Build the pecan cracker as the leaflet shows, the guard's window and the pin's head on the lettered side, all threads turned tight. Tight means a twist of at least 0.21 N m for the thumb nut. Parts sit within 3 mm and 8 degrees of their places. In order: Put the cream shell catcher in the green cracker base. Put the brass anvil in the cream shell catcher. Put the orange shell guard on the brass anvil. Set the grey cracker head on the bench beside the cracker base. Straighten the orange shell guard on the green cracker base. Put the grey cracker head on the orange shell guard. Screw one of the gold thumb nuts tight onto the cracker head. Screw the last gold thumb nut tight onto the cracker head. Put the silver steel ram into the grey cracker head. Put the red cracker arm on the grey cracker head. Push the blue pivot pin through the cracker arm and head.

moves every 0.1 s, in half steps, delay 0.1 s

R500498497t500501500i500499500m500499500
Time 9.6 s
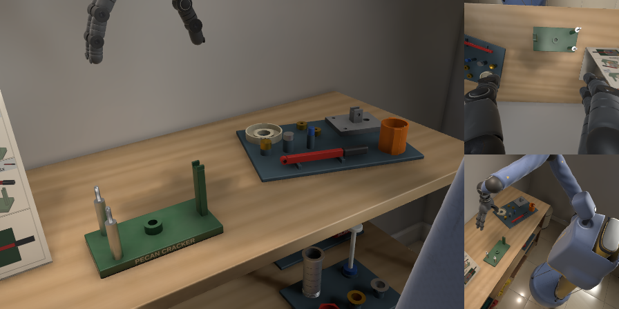C527 R463536437499600500412499453152t500408677i515590678m485590678e575437443

R501488498t500509500i500491500m500491500
R503474502t500512500i500488500m500488500e504484483
R517484517500496500500t500511499i500489499m500489499e519484491
R536514540500490500500t500508499i500490499m500490499e531498522
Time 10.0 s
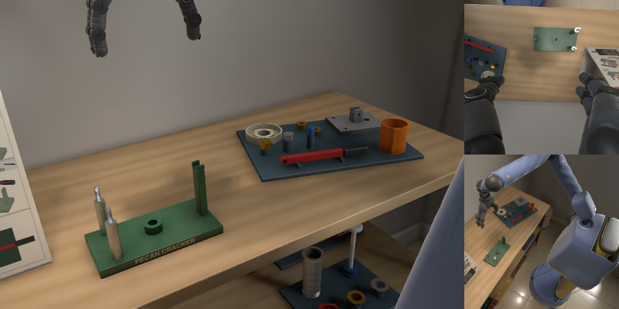C527 R465533440500600500413500451134t500421677i515577678m485577678e578434441

R550546562500486500500t500507500i500489500m500489500
R558566575500484500500t500506500i500488500m500488500
R561574577500482500500t500506500i500489500m500489500
R560574574500482500500t500507500i500495500m500495500e545528558
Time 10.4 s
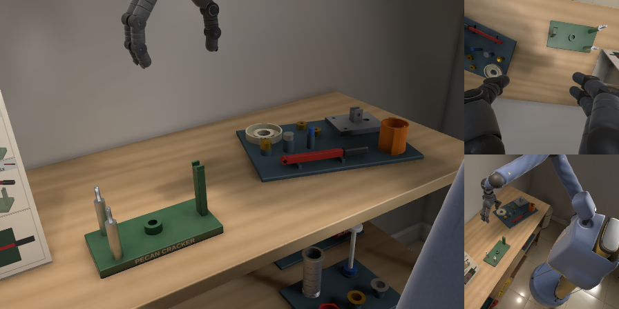C527 R478548457499600499420499440112t500429677i515564678m485564678e588439454

R561574573501484498500t500508500i500496500m500496500e542526552
R561574573503484500500t500503500i500499500m500499500e542530552
R560576574502484501500t500503501i500492500m500492500e542534552
R560574574500484500500t500501500i500499500m500499500e540534548
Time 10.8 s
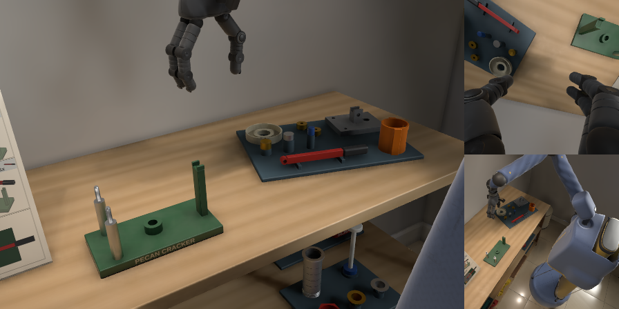C527 R490563471500600500427500432105t500434677i515561678m485561678e598445465

R560574574500482500500t500504500i500497500m500497500e537534545
R560574574503482500500i500502500m500502500
R560574574503484500500i500502500m500502500
R560574574500484500500
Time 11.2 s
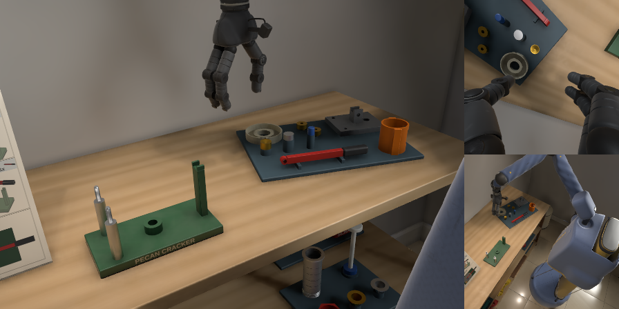C527 R503580489500600500437500423100t500437677i515560678m485560678e606452474

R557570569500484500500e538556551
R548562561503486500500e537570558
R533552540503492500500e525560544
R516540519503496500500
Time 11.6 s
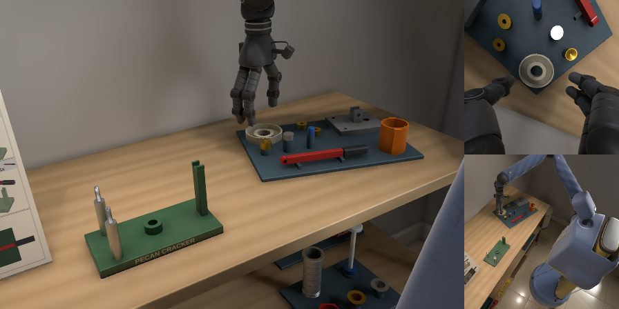C527 R514595502500600499445499417101t500437677i515561678m485561678e615465485

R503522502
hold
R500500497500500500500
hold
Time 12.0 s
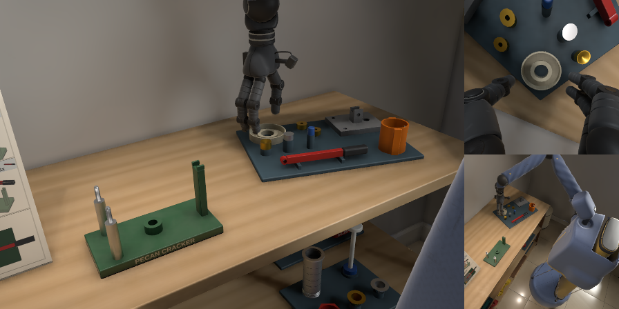C527 R515598503500600500445500416101t500437677i515561678m485561678e615467486

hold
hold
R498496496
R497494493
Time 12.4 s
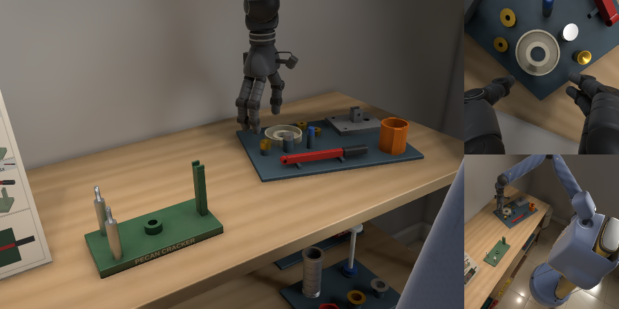C527 R515598503500600500445500416101t500437677i515561678m485561678e615467486

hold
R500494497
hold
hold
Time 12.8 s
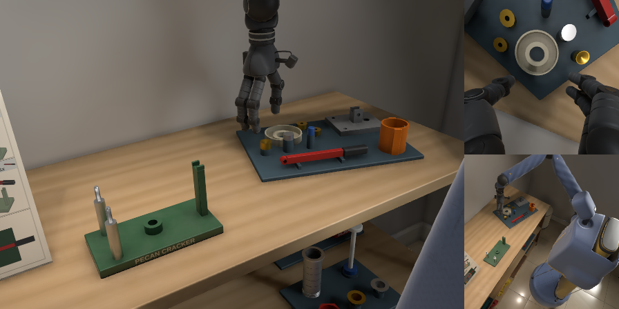C527 R515598503500600500445500416101t500437677i515561678m485561678e615466486

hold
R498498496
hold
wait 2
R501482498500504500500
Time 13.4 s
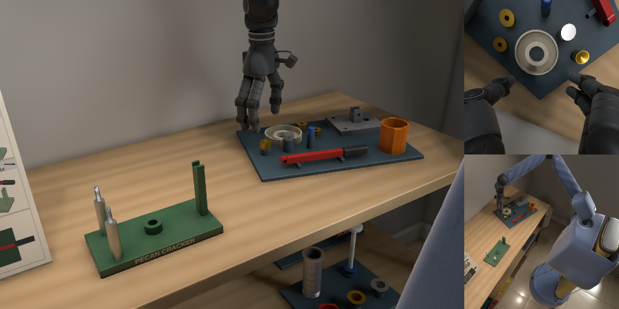C527 R515598503500600500445500416101t500437677i515561678m485561678e614466486

R504468498500512500500
R512468494500534500500
R520476489501558498500e525506510
R524490490501570498500e527514514
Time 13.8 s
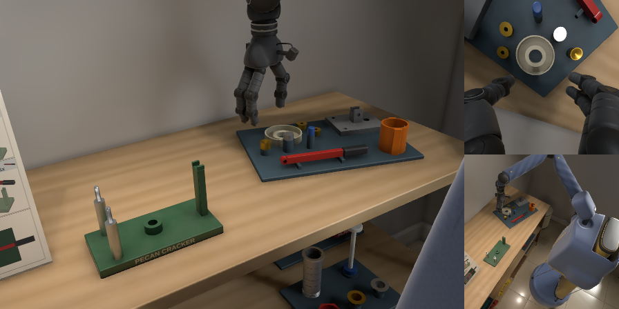C527 R517592502500600500426500433101t500437677i515561678m485561678e619465486

R524500490500572500500e529522518
R524504490500572500500e529526518
R524502490500574500500e527526517
R522504489500572500500
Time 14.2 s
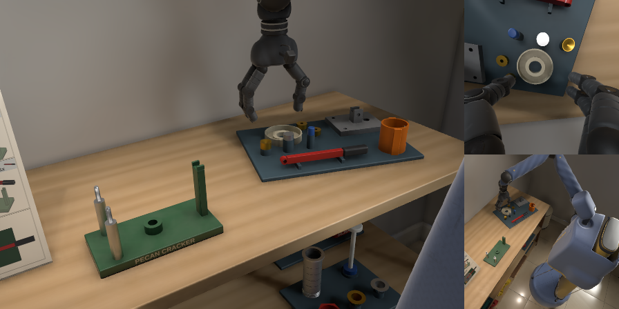C527 R523593500500600500402500483101t500437677i515561678m485561678e626470489

R522506489500568500500
R517516493501550498500
R511522495501530498500
R503516495500512500500
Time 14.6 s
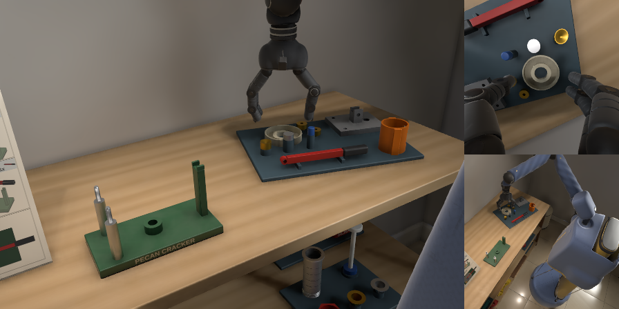C527 R527597499500600501402500522101t500437677i515561678m485561678e630475492

hold
hold
hold
hold
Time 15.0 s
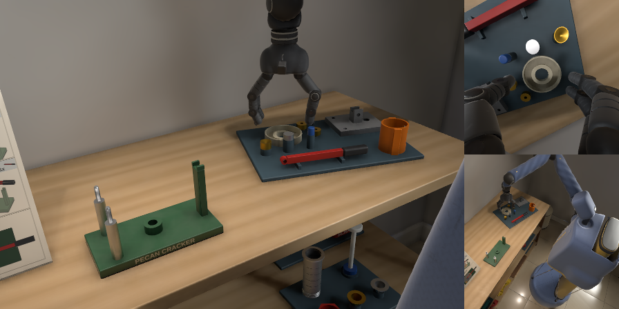C527 R527597499500600500403500522101t500437677i515561678m485561678e630476493

hold
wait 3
R498510496e493506503
R498522496e493514507
R500528497500502500500e494518508
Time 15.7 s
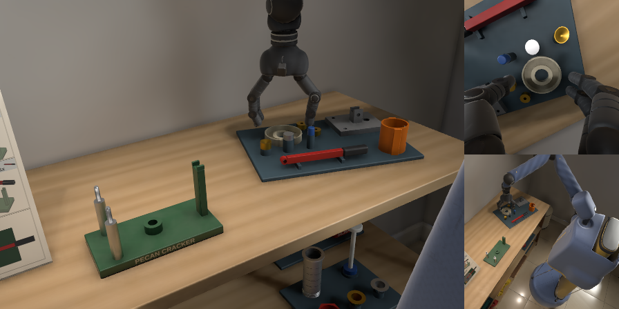C527 R527601499500600500403500523101t500437677i515561678m485561678e629477493

R501528498e496520509
R500526497
R500522497
R500512497
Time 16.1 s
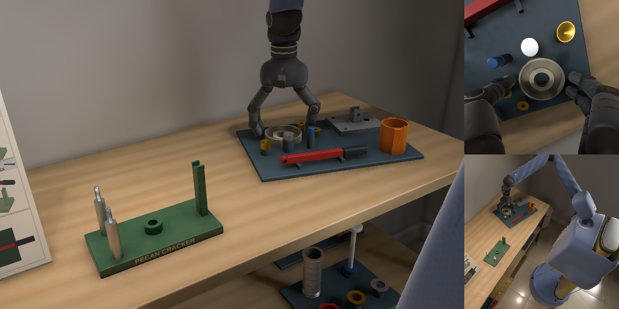C527 R527607499500600500403500523101t500437677i515561678m485561678e628480495

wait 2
Rt500504500i500496500m500496500
Rt500506500
Rt500507500i500495500m500495500
Rt500501500
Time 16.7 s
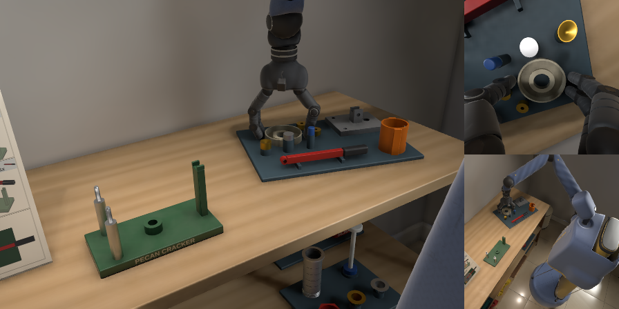C527 R527607499500600500403500523094t500441677i515558678m485558678e629480495

Rt500506500i500495500m500495500
Rt500501500i500495500m500495500
Rt500502500i500495500m500495500
Rt500503500i500495500m500496500
Rt500515498i500489499m500489499
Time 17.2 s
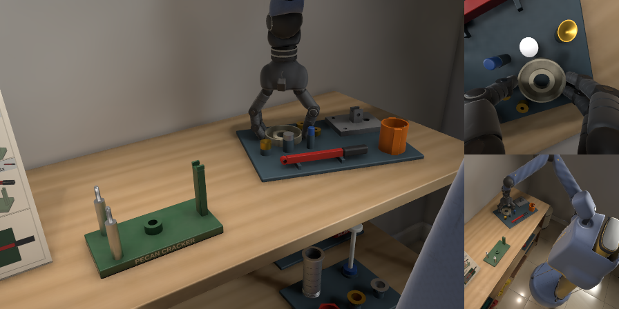C527 R527607499500600500403500523085t500445677i515552678m485552678e629480495

Rt500526496i500481498m500481498
R500496497t500527496i500480498m500480498
R500484497t500526496i500478497m500478497
R500470497t500522497i500481498m500481498
R498448496t500519498i500483499m500483499
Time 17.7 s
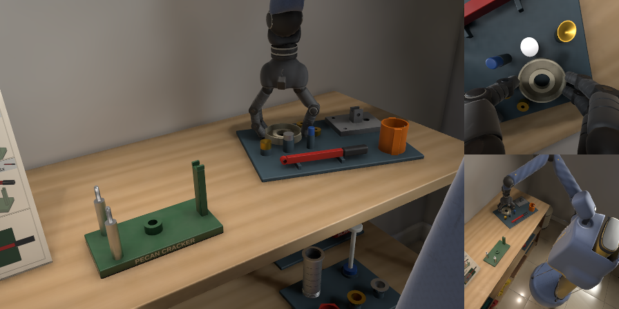C527 R527604499500600500403499523083t500446676i515552678m485552678e629479494

R496428495500498500500t500517499i500485499m500485499e507464483
R492404487500494500500t500516499i500486499m500487499e504448473
R484386477501486498500t500515499i500487499e497438466
R470384459501474498500e483436461
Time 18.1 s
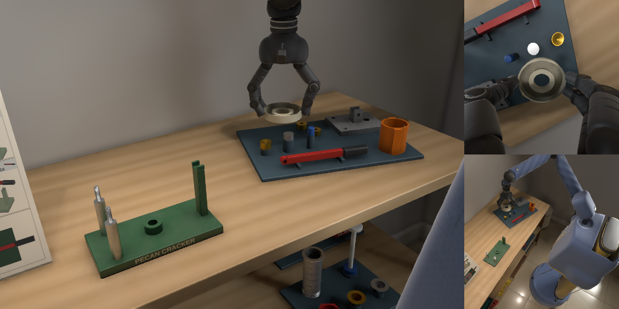C527 R524581495499600501401499515083t500446676i515552678m485552678e631468489

R457394440498464499500e468438458
R444416424498454499500e453444459
R435434412498444499500e439450457
R429454403500438497500t500517499
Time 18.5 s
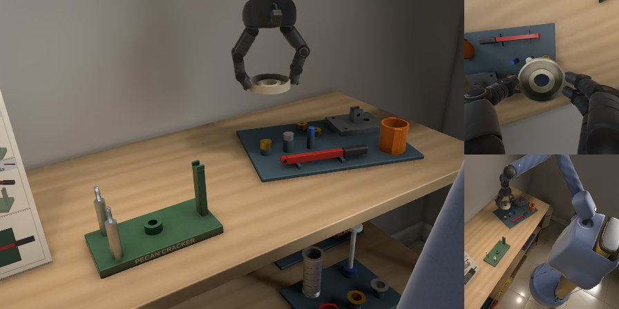C527 R512565479500600500403500478083t500446676i515552678m485552678e621454479

R425466398500436500500
R424478395500434500500e426474460
R427486395498434499500e422474455
R424496393497432500500e419482455
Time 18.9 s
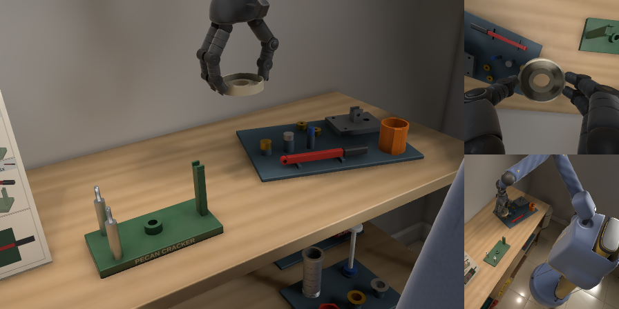C527 R497561459500600501422501438083t500446677i515552678m485552678e604447468

R423504394499432502500e418488457
R424512395499434502500e416494456
R426520394499436502500e415500455
R428530398499436502500e413506453
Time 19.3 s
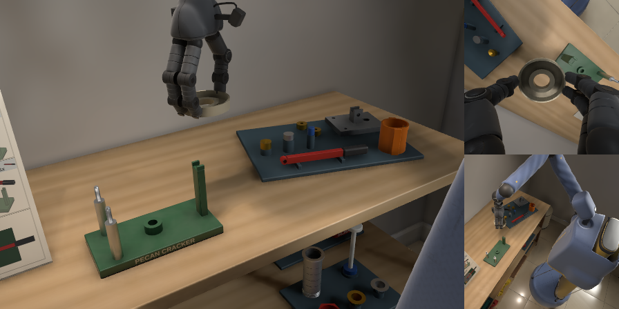C527 R478565433500600501468501405083t500446677i515552678m485552678e585444457

R428534401499436502500e412508451
R432546406499440502500e414516452
R441558414499448502500
R452572432499458502500
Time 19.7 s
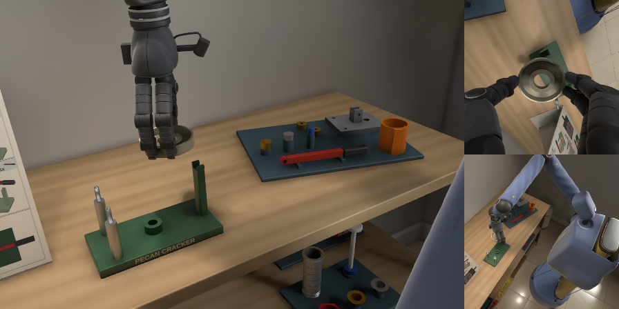C527 R464576414501600501511500401083t500446677i515552678m485552678e565447445

R464582450499468502500
R479588468499480502500e448548498
R490584483500490503500e459546506
R497564493500496503500e474538513
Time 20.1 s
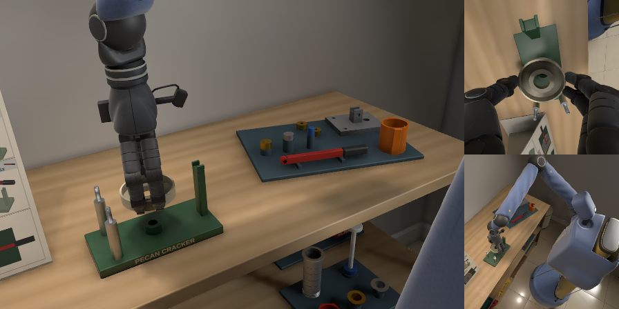C527 R460593408501600501525500403083t500446677i515552678m485552678e552456443

R501544498e485528514
R501520498
R501504498
hold
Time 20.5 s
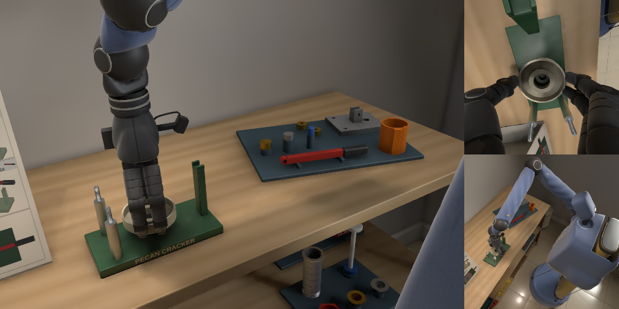C527 R459599408500600501525500403083t500446677i515552678m485552678e550459444

hold
hold
R503498500
R504498501
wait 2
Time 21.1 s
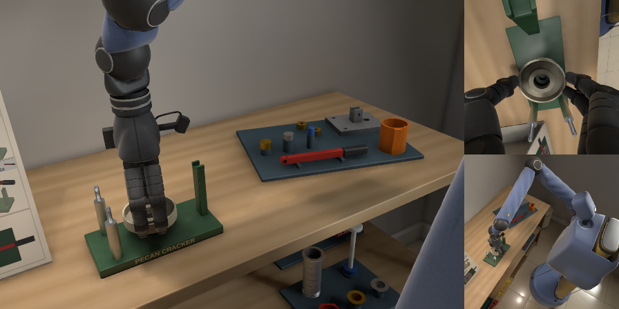C527 R460599408500600501525501403083t500446677i515552678m485552678e551459445

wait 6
R502500497
R503502495499500502500
R503506495
R502510497
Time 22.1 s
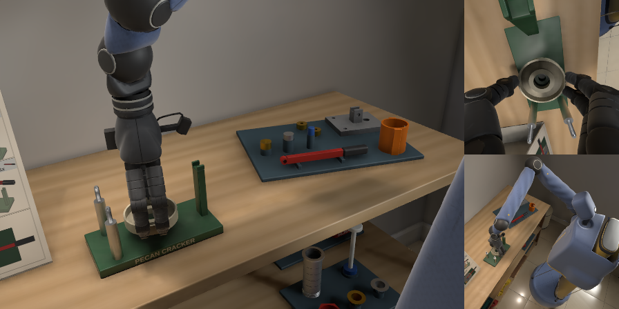C527 R460601408499600500525500403083t500446677i515552678m485552678e551460446

R501510498
R500508500
R501510498
R501514498
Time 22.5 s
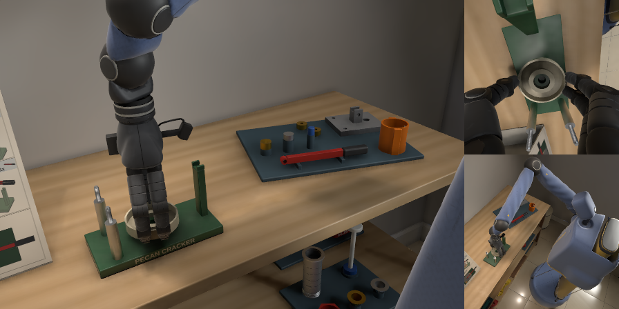C527 R460603408499600500525500403083t500446677i515552678m485552678e550462446

R501516498
R501514498
R501506498
hold
